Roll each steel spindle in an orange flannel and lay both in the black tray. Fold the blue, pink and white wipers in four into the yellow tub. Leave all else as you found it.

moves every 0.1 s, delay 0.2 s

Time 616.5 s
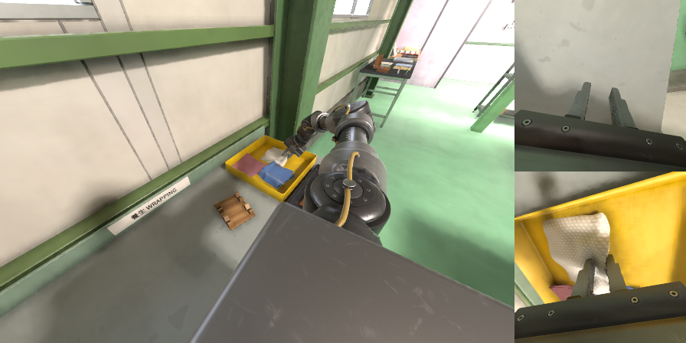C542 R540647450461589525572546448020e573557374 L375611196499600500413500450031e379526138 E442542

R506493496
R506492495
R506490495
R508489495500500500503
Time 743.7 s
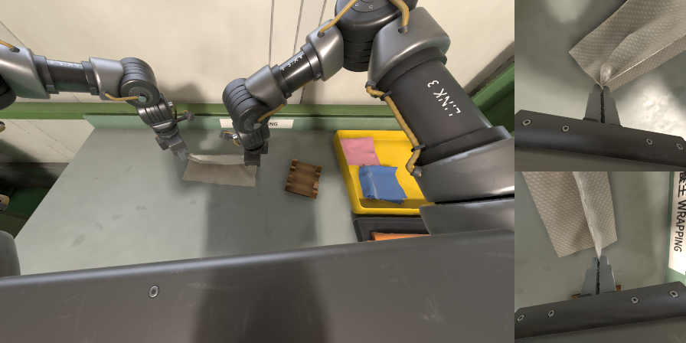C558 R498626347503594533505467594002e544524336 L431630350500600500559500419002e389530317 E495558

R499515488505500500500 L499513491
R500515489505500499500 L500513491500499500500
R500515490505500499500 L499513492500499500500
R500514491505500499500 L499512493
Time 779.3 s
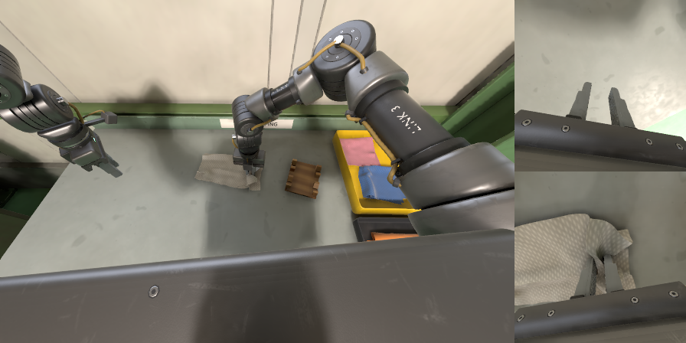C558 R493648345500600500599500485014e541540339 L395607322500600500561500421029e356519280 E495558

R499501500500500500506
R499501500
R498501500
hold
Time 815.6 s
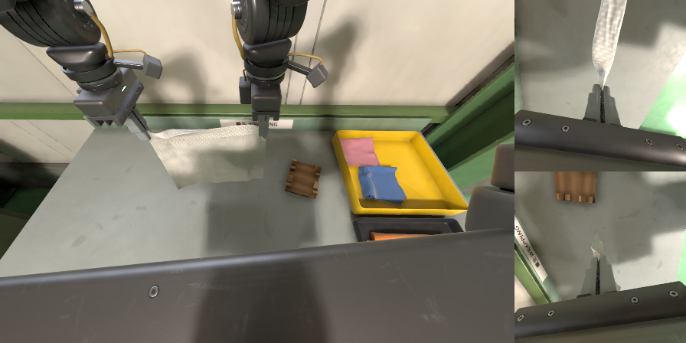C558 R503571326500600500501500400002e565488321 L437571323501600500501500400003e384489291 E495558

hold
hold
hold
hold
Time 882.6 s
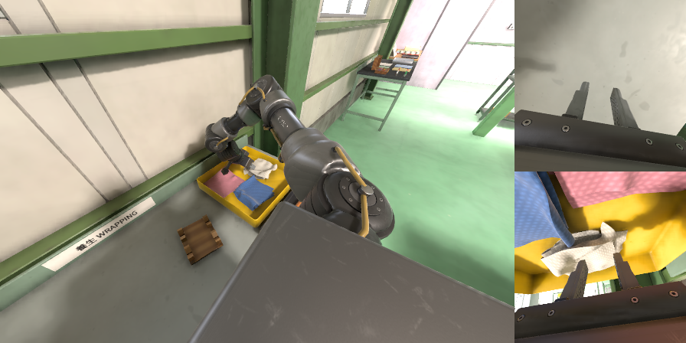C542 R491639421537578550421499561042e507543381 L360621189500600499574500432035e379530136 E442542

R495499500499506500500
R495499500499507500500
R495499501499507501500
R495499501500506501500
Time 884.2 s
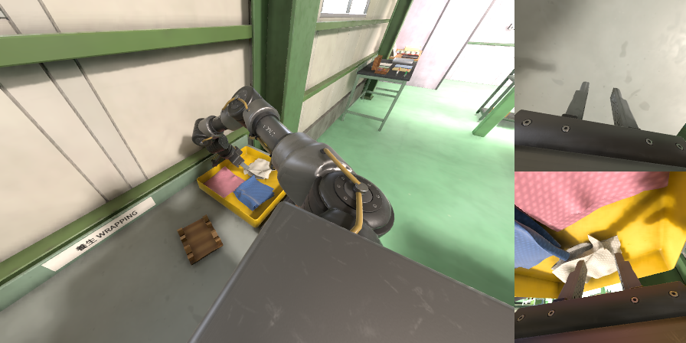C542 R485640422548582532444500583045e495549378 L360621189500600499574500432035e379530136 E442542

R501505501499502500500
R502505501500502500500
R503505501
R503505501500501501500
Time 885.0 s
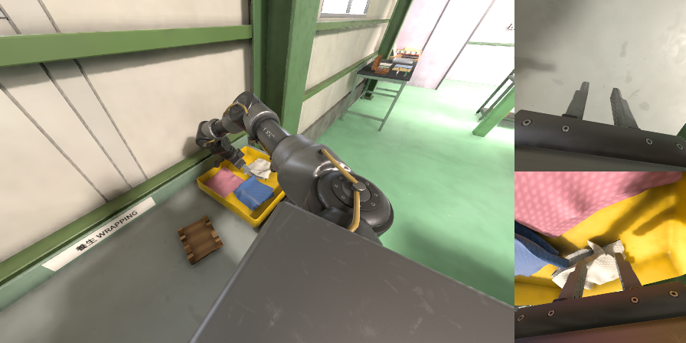C542 R487645423548583529448500586045e495552378 L360621189500600499574500432035e379530136 E442542

R503505502
R503504502
R502504502
R502505502
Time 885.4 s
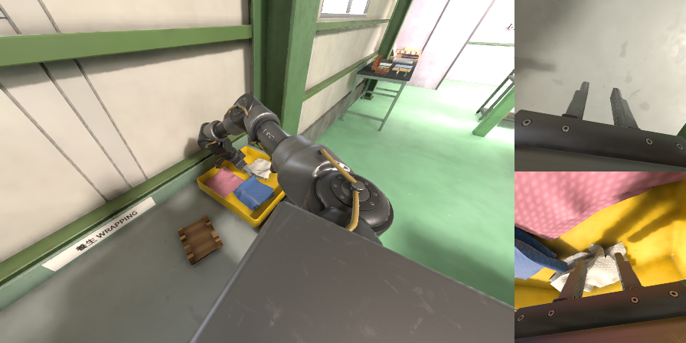C542 R488647424548583529448500586045e495554378 L360621189500600499574500432035e379530136 E442542

R503505501
hold
hold
hold
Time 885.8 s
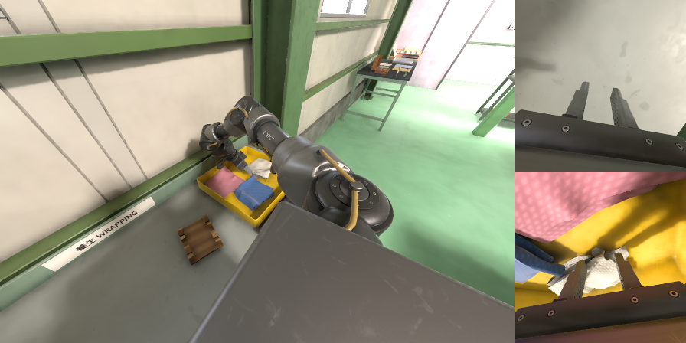C542 R489649425548583529448500586045e495555378 L360621189500600499574500432035e379530136 E442542

R500500501
R501500502
R503501503
R504501504500501500500
R504501504
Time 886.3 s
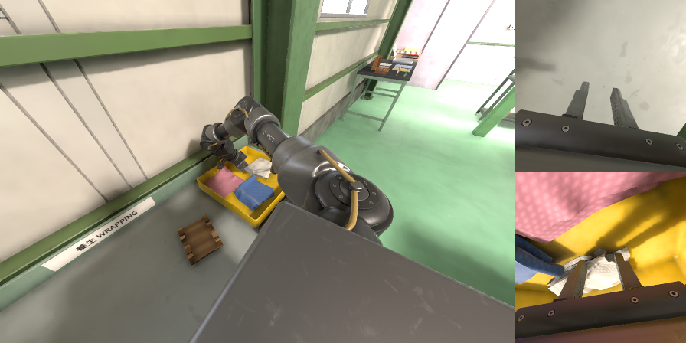C542 R489649425548583529448500586045e496555378 L360621189500600499574500432035e379530136 E442542

R502501502
R501501501500500500497
R500501500500500500496
R500501500
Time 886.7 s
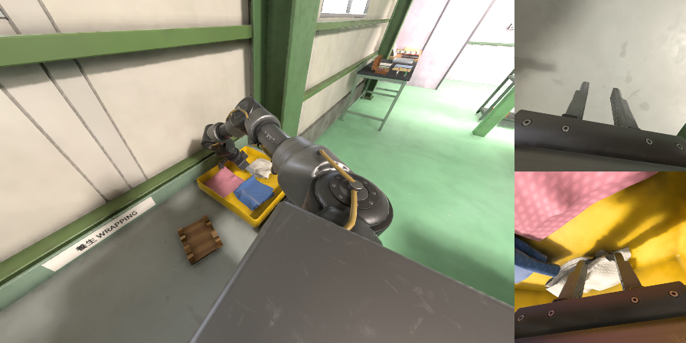C542 R491650426548583529449500586045e496556378 L360621189500600499574500432035e379530136 E442542

R500501500500500500503
R500501500
R500501500
R500501500
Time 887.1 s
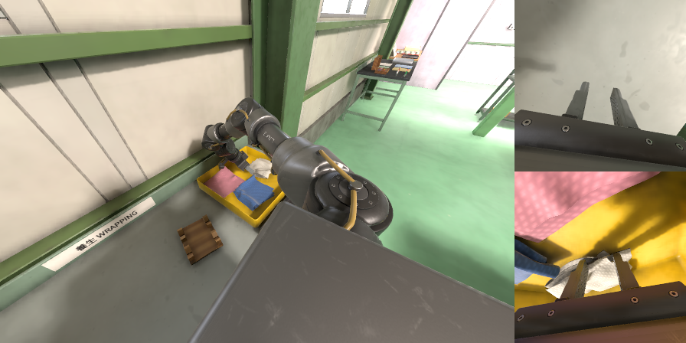C542 R491650426548583529449500586043e496556378 L360621189500600499574500432035e379530136 E442542

R500501500
R500502500
hold
hold
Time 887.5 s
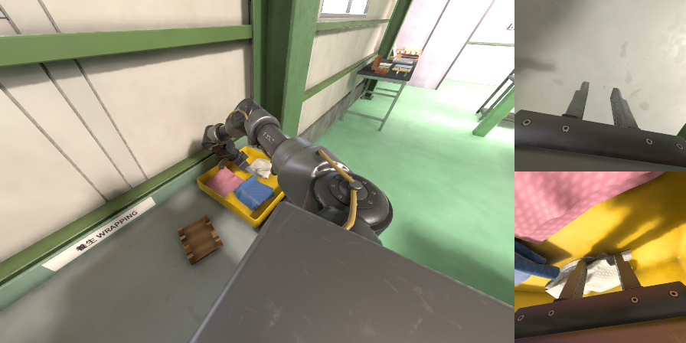C542 R491651426548583529449500586044e496557378 L360621189500600499574500432035e379530136 E442542

R500500500
hold
hold
hold
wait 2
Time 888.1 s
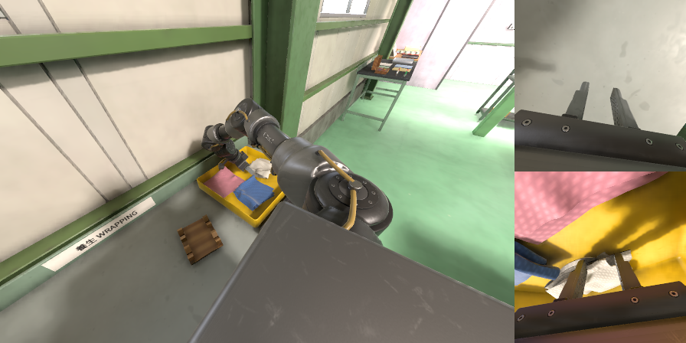C542 R491651426548583529449500586044e495557378 L360621189500600499574500432035e379530136 E442542

R501500501500502500500
R502498501500506501500
R502499501500506501500
hold
R501502500
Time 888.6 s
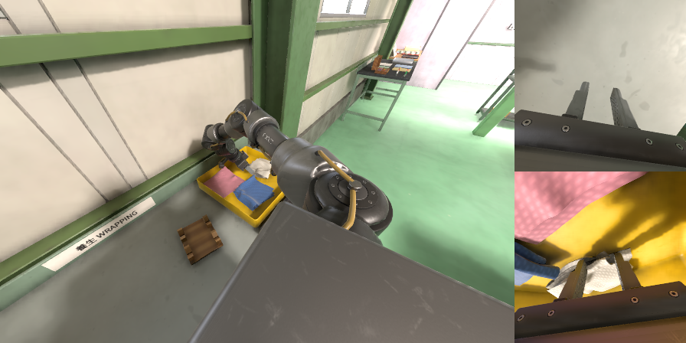C542 R491650427549583526454500589044e495557378 L360621189500600499574500432035e379530136 E442542

R501502500
hold
hold
R500502501499501500496
R500502502
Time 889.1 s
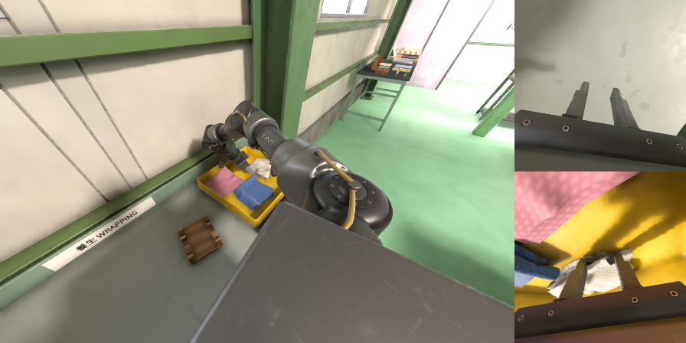C542 R491651427549583526455500589044e495558378 L360621189500600500574500432035e379530136 E442542

R499501502500500500493
R499502503
R499502503500500500496
R499502503
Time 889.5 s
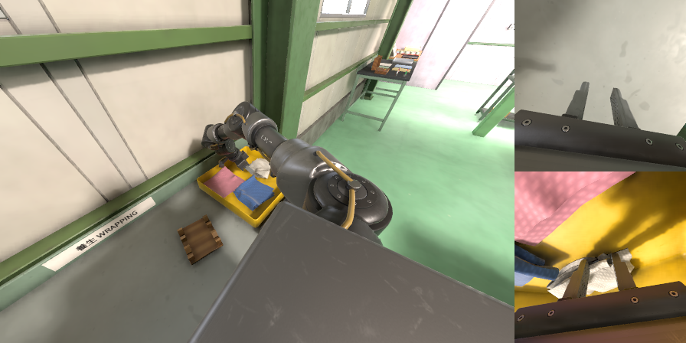C542 R491651427550583525455500589036e494559377 L360621189500600500574500432035e379530136 E442542

R499502502500500500496
R499502503
R499501503500499500496
R499502503
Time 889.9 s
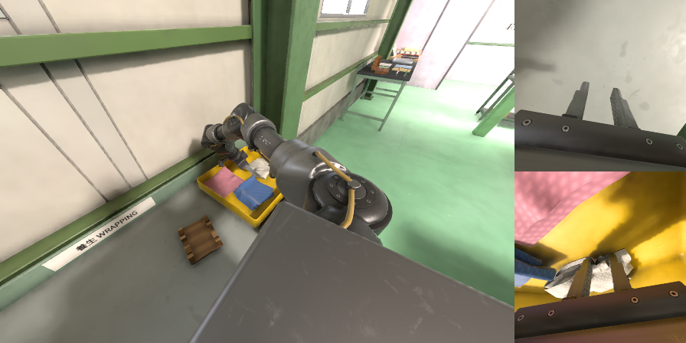C542 R491651428550583525456500590028e492560377 L360621189500600500574500432035e379530136 E442542

R498502502500500500496
R498501502
hold
hold
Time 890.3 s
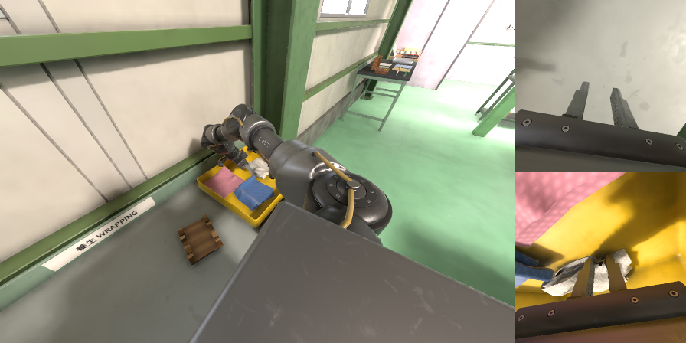C542 R490651429550583525455500589020e491561376 L360621189500600500574500432035e379530136 E442542

hold
R499498501
R498494500
R495490498
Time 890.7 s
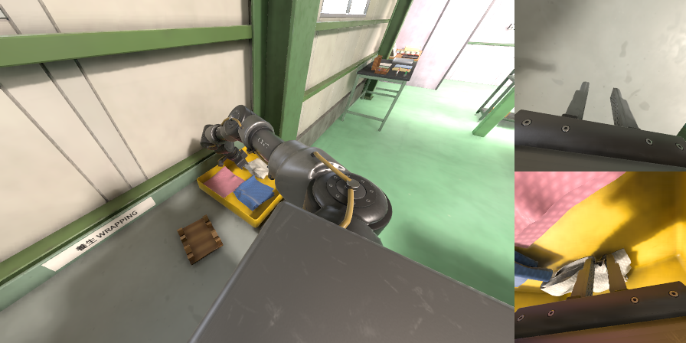C542 R490651429550583525455500589020e491561376 L360621189500600500574500432035e379530136 E442542

R493487496500500501503
R492485496
R493485496500499500508
R495488495499497500500
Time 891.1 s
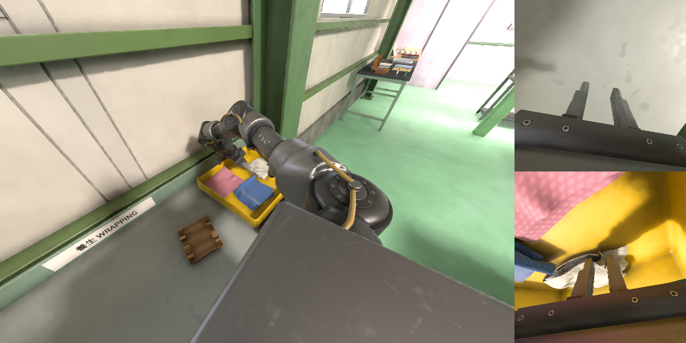C542 R488646428549583525455500589023e491558376 L360621189500600499574500432035e379530136 E442542

R498491495499495501506
R500492494499494502500
R500492494499493502506
R499491494499493501500
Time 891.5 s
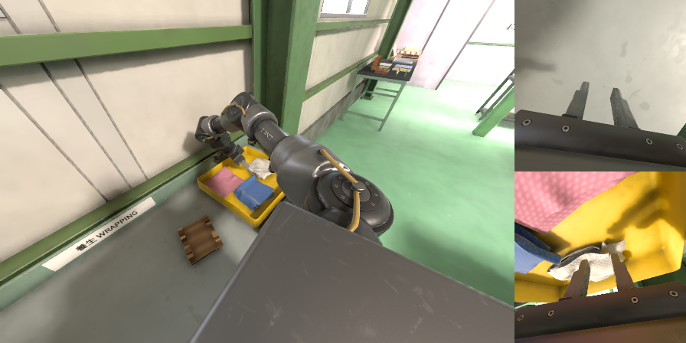C542 R486642426547584527450500587034e493552377 L360621189500600499574500432035e380530136 E442542

R499492494499493501500
R499495496
hold
R500500500500500500500
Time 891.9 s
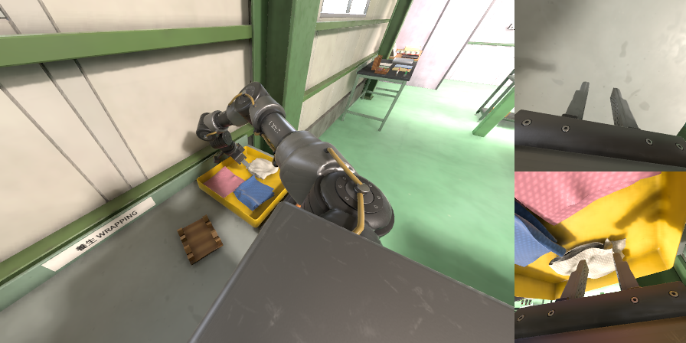C542 R486638424543585530442500582040e499547379 L360621189500600499574500432035e379530136 E442542

hold
R500499499500500501506 L500500500500500500510
R500491494499503502500
R499481489497506504517 L500500500500500500520
R498471482496509507500e517475502
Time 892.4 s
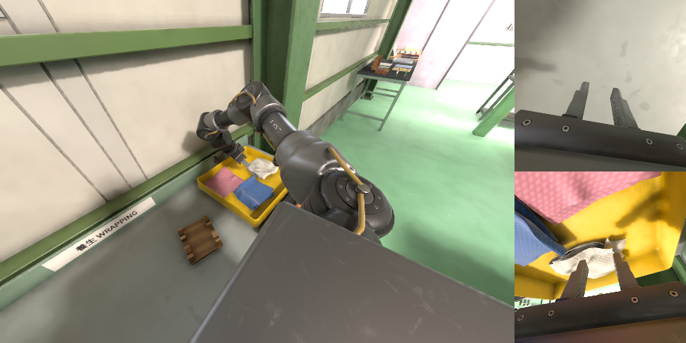C542 R486638424542585531442500581040e501546379 L360621189500600499574500432036e379530136 E442542

R497464477495512510510e521466501 L500500499500500500511
R497460474495513510500e523463499 L501499499
R497461473495513510507e523467498 L501499499500500500511
R494468468495514509500e522475498 L500500500
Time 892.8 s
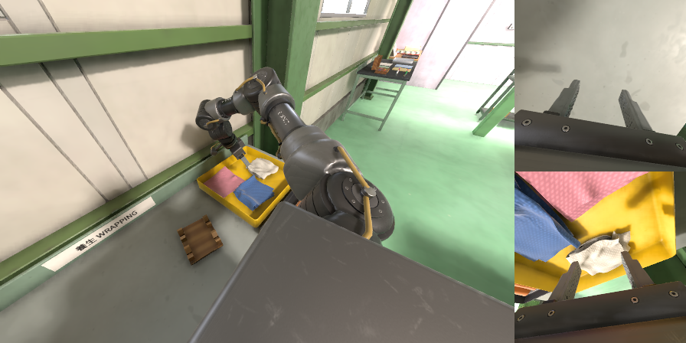C542 R485627417537591521452499588067e507536380 L360621189500600499574499432067e379530136 E442542

R492476462496516508506e518479497 L500500501500500500511
R489482458498517507500e513480496 L500500501
R489486456499517507506e511483496 L500500500500500500511
R488487454499516507500e512487497
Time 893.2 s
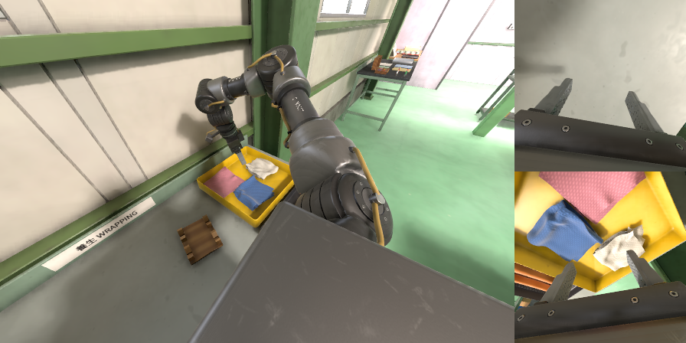C542 R482614404527596509471499596080e516525379 L360621189500600499574499432089e379530136 E442542

R489488454499516507506e509485495
R488488454499517507500e507485495
R488488455499517506506
R487487454499517506500
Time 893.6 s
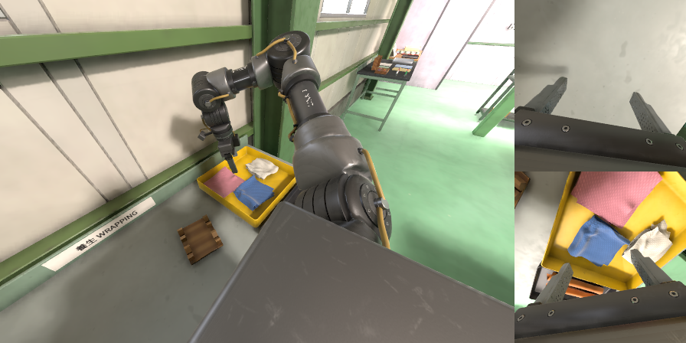C542 R477608385519598504494497600092e521518378 L360621189500600499574499432100e379530136 E442542

R487488455499516506500
R485491455499515506500
R484494455500513505500e487491494
R482496455500511503500e478489492
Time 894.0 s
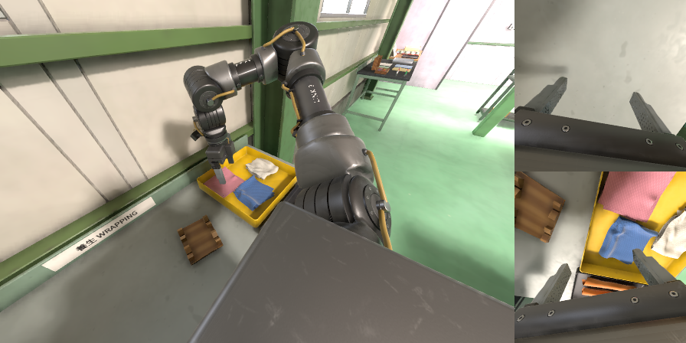C542 R472603366510599500519498598098e522514376 L360621189500600499574499432100e379530136 E442542

R481497455500510502500e472489490
R480498456500510502500e468490489
R481498456500510502500e467490487
R481497456500510502500e465490484
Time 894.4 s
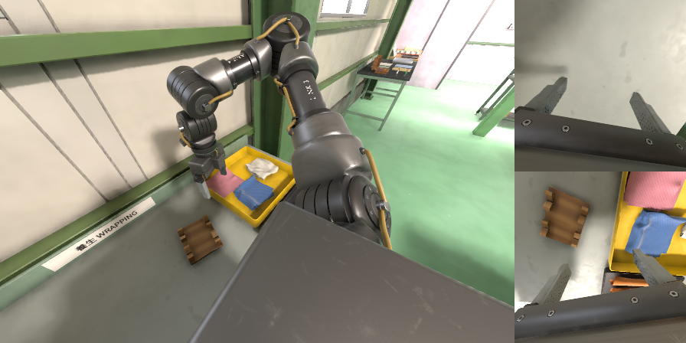C542 R465600348505600499535499594098e514510373 L360621189500600499574499432100e379530136 E442542

R482498457500509502500e465491482
R483498459500509502500e466491481
R484498464500508502500e470492481
R488498472500506501500
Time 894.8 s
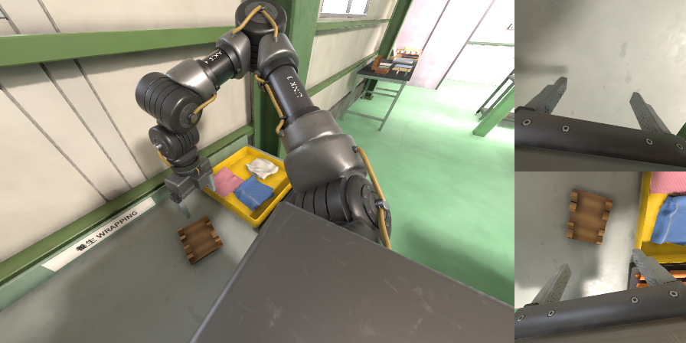C542 R457599330502600500548499588098e499506366 L360621189500600499574499432100e379530136 E442542

R492499480500504501500
R496500490
R499500497499501500500
R500500500
